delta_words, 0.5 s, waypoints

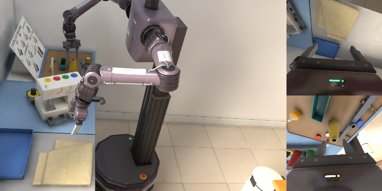R -279 1153 1801, 21 94 -27, 80 0 60, 56. L -140 962 981, -26 97 3, 27 10 -96, 110. Base. Camera 1282, 11 61 79, 98 -18 0

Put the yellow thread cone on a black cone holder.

R down 34 tipaway 0 L right 0 B500500500
